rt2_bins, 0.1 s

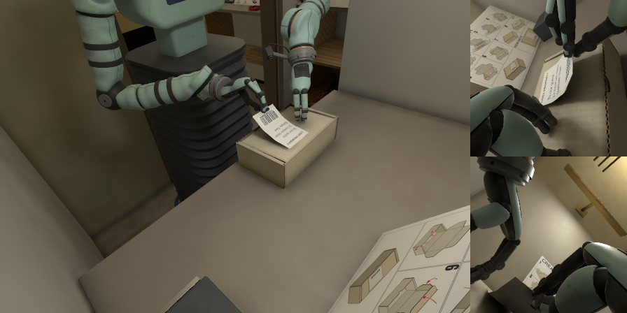R 422 -138 963, 82 -5 -56, 56 -3 83, 0, tips 13 31 103, 18 37 104, 6 39 103. L 464 -57 922, 4 -5 -100, -63 78 -7, 30, tips 12 -19 104, 17 -61 105, 4 -61 105. Base. Camera 775 -571 1286, -57 52 -63, 74 66 -12

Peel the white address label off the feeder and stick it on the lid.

0 130 128 131 129 136 128 255 128 128 128 128 128 128 128 127 128 128 128 128 128 128 128 158 128 128 128 128 128 128 128 128 128 128 128 128
